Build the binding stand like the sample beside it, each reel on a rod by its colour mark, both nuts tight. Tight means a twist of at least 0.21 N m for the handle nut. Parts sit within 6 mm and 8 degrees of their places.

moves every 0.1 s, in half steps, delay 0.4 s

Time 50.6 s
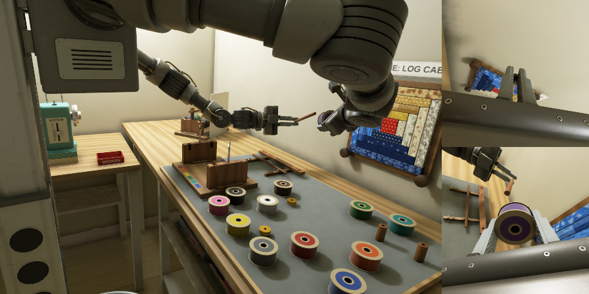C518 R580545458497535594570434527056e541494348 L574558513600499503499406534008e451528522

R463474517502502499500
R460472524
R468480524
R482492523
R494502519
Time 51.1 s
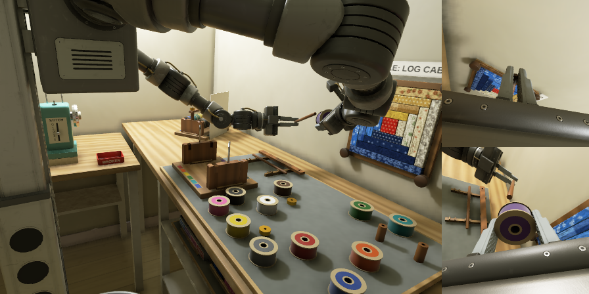C518 R578543459497535594570434526056e541494347 L574558513600500503499406534008e451528522

hold
hold
hold
hold
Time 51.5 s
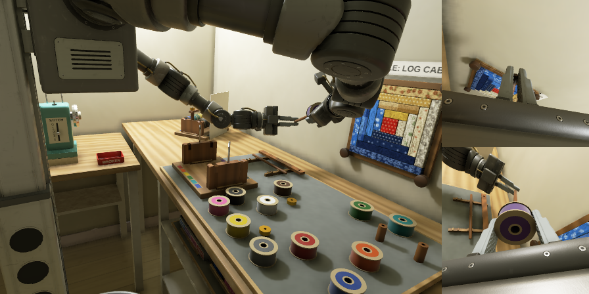C518 R572540463498534594570433525056e541493346 L574558513600500503499406534008e451528522

hold
R499508522
R499514540
R498514545
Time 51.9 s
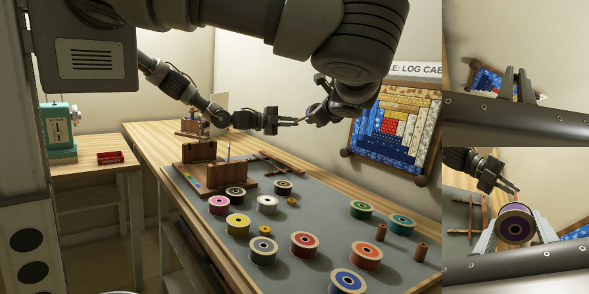C518 R572540464498534594570433525056e541493347 L574558513600500503499406534008e451528522

R499510534500500500520
R498506520
hold
hold
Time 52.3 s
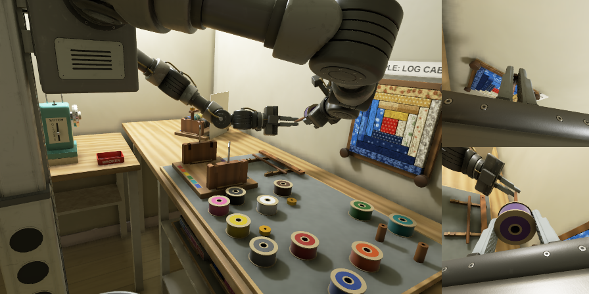C518 R572542469498534594570433526056e542495351 L574558513600500503499406534008e451528522

hold
hold
R497492473496500501500
R493484443493502504500
